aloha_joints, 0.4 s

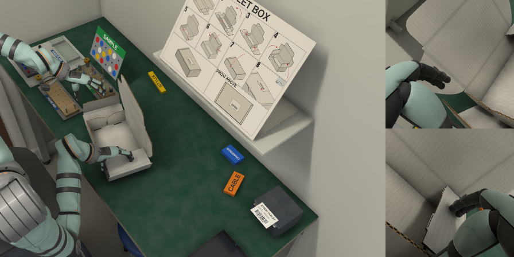R joints 13 1 -50 106 -3 -112 101, 382 -18 64, 20 -6 -98, 93 -30 21, 81, tips 12 -9 104, 18 86 104, 3 87 103. L joints 36 79 -58 119 47 -22 44, 440 231 144, 19 -23 -95, -78 55 -29, 81, tips 12 8 104, 18 -87 105, 3 -87 105. Torso joints 298. Base. Camera 11 -763 1216, 45 47 -76, 77 -63 6
[0.632, 1.383, -1.010, 2.077, 0.827, -0.379, 0.762, 1.00, 0.012, 0.008, 0.104, 0.018, -0.087, 0.105, 0.003, -0.087, 0.105, 0.221, 0.013, -0.867, 1.859, -0.046, -1.958, 1.756, 1.00, 0.012, -0.009, 0.104, 0.018, 0.086, 0.104, 0.003, 0.087, 0.103, 0.298, 0.000, 0.000, 0.000]

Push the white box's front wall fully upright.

[0.285, 1.313, -0.734, 2.012, 0.612, -0.315, 0.972, 1.00, 0.012, 0.008, 0.104, 0.018, -0.087, 0.105, 0.003, -0.087, 0.105, 0.223, 0.013, -0.844, 1.835, -0.011, -1.945, 1.746, 0.84, 0.013, -0.007, 0.105, 0.017, 0.083, 0.105, 0.004, 0.082, 0.105, 0.298, 0.000, 0.000, 0.000]
